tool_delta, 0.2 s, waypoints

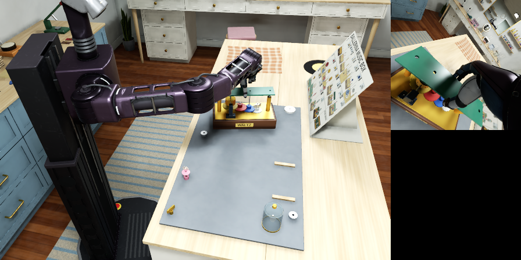R 161 670 1043, 7 100 -1, 4 1 100, 51, tips 13 6 105, 20 70 105, 6 70 105, -8 35 47, -18 35 43. Base. Camera 1704, -3 64 77, 100 5 0

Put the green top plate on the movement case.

R501499506500500500486t501515499i499493499m500492499r500500500l500500500 B500499500
